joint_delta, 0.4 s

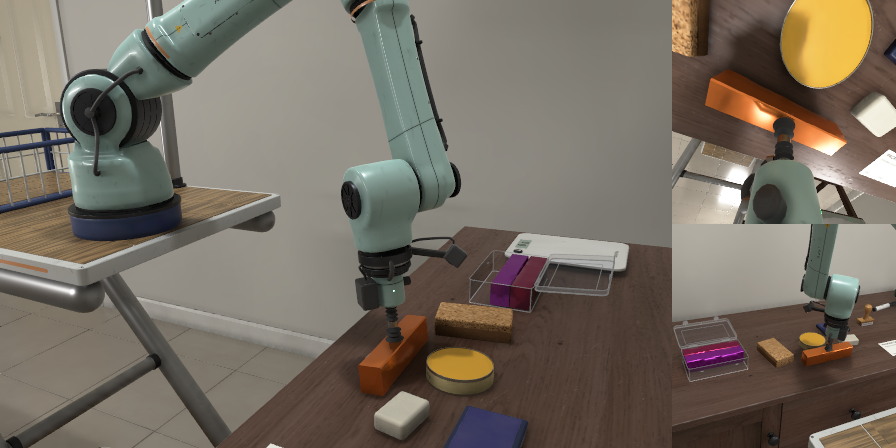R joints -23 51 -18 113 51 17 100, 724 -44 38, 11 0 -99, 68 -73 7, 0. Camera 995 -682 395, -47 84 -27, 88 48 -3

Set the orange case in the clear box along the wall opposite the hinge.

R439428457533491503532500
